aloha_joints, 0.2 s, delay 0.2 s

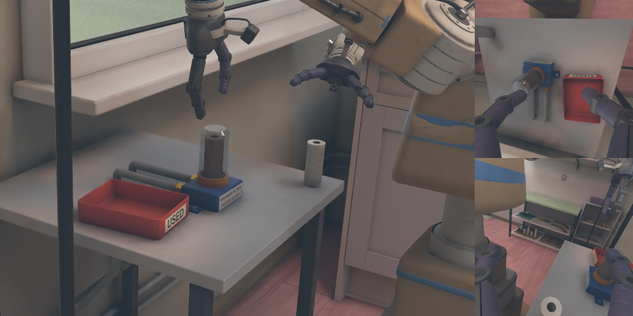R joints 55 45 -57 92 -60 53 112, 327 -104 195, -33 94 -11, 92 34 18, 126, tips 0 -74 146, 0 74 147. L joints 125 34 -109 102 -70 31 80, 405 197 232, 2 -24 -97, -14 96 -24, 69, tips 0 43 146, 0 -42 147. Torso joints 478. Base. Camera -257 1225 585, 48 -81 -35, -85 -53 6
[2.178, 0.594, -1.894, 1.778, -1.227, 0.534, 1.394, 0.55, 0.000, 0.043, 0.146, 0.000, -0.042, 0.147, 0.955, 0.792, -1.002, 1.599, -1.041, 0.923, 1.948, 1.00, 0.000, -0.074, 0.146, 0.000, 0.074, 0.147, 0.478, 0.000, 0.000, 0.000]

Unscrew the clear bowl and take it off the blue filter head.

[2.151, 0.279, -1.963, 1.528, -1.234, 0.582, 1.126, 0.54, 0.000, 0.043, 0.146, 0.000, -0.042, 0.147, 0.954, 0.793, -1.002, 1.600, -1.040, 0.923, 1.948, 1.00, 0.000, -0.074, 0.146, 0.000, 0.074, 0.147, 0.478, 0.000, 0.000, 0.000]
